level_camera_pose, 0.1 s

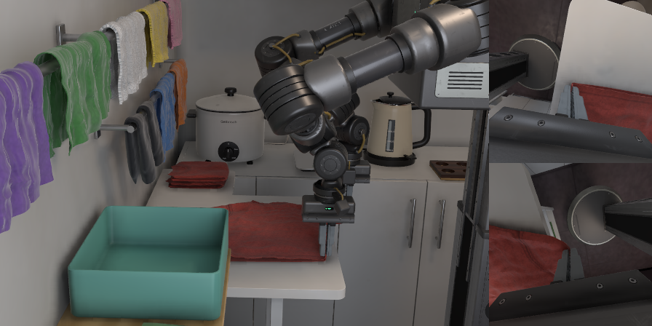R 265 612 1587, 0 100 0, 100 0 -2, 3. L 189 621 1349, 0 100 0, -100 0 2, 3. Base. Camera 645, 0 30 95, 100 -1 0
R566653647500600500600500498003 L547655587500600500400500502003 B500500500

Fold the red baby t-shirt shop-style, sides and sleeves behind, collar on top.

R570652647500600500600500498006 L551655587500600500400500502006
